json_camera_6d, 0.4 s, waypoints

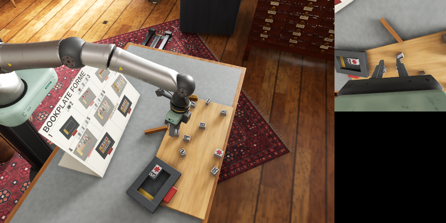R 28 72 1000, -11 70 71, 49 -58 65, 35. Base. Camera 927, -3 -59 -80
{"arm": {"position": [0.028, 0.072, 1.000], "rotation": [-0.865, -0.419, 0.277, 0.489, -0.579, 0.652], "gripper": 0.035}, "base": [0.000, 0.000, 0.000]}

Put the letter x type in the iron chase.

{"arm": {"position": [0.065, 0.010, 1.044], "rotation": [-0.287, -0.824, 0.488, 0.956, -0.276, 0.097], "gripper": 0.035}, "base": [0.000, 0.001, 0.000]}
